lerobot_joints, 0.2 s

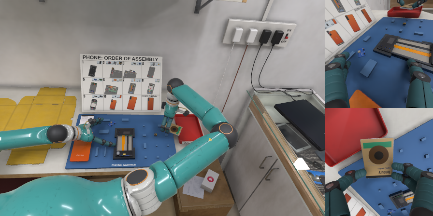R joints 91 95 -61 97 101 -91 -123, 486 -419 69, -2 1 -100, -86 51 2, 52, tips 0 -35 134, 12 34 135, -12 34 135. L joints 88 43 -66 115 -143 42 -59, 503 -125 37, 42 -76 -49, -91 -39 -17, 126, tips 0 75 145, 12 -74 147, -12 -74 147. Torso joints 400. Base. Camera -247 -166 849, 73 -21 -65, -19 -98 11
{"right_j1.pos": 91.2, "right_j2.pos": 94.9, "right_j3.pos": -61.5, "right_j4.pos": 97.1, "right_j5.pos": 101.4, "right_j6.pos": -90.8, "right_j7.pos": -123.4, "right_grip.pos": 41, "right_thumb_x.pos": 0.0, "right_thumb_y.pos": -34.9, "right_thumb_z.pos": 133.6, "right_index_x.pos": 11.5, "right_index_y.pos": 33.9, "right_index_z.pos": 135.0, "right_middle_x.pos": -11.5, "right_middle_y.pos": 34.0, "right_middle_z.pos": 134.7, "left_j1.pos": 87.6, "left_j2.pos": 43.1, "left_j3.pos": -66.4, "left_j4.pos": 115.1, "left_j5.pos": -142.7, "left_j6.pos": 42.5, "left_j7.pos": -58.6, "left_grip.pos": 100, "left_thumb_x.pos": 0.0, "left_thumb_y.pos": 75.1, "left_thumb_z.pos": 145.5, "left_index_x.pos": 11.5, "left_index_y.pos": -74.0, "left_index_z.pos": 146.6, "left_middle_x.pos": -11.5, "left_middle_y.pos": -74.0, "left_middle_z.pos": 146.6, "t1.pos": 399.9, "forward.pos": 0.0, "left.pos": 0.0, "turn_left.pos": 0.0}

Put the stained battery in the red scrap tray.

{"right_j1.pos": 89.1, "right_j2.pos": 96.0, "right_j3.pos": -60.9, "right_j4.pos": 90.0, "right_j5.pos": 100.5, "right_j6.pos": -91.4, "right_j7.pos": -146.8, "right_grip.pos": 29, "right_thumb_x.pos": 0.0, "right_thumb_y.pos": -22.0, "right_thumb_z.pos": 128.6, "right_index_x.pos": 11.5, "right_index_y.pos": 23.9, "right_index_z.pos": 132.0, "right_middle_x.pos": -11.5, "right_middle_y.pos": 23.9, "right_middle_z.pos": 131.7, "left_j1.pos": 87.1, "left_j2.pos": 41.6, "left_j3.pos": -66.3, "left_j4.pos": 115.0, "left_j5.pos": -145.4, "left_j6.pos": 44.3, "left_j7.pos": -57.4, "left_grip.pos": 100, "left_thumb_x.pos": 0.0, "left_thumb_y.pos": 76.4, "left_thumb_z.pos": 145.3, "left_index_x.pos": 11.5, "left_index_y.pos": -74.0, "left_index_z.pos": 146.6, "left_middle_x.pos": -11.5, "left_middle_y.pos": -74.0, "left_middle_z.pos": 146.6, "t1.pos": 399.7, "forward.pos": -0.2, "left.pos": -0.1, "turn_left.pos": 0.0}
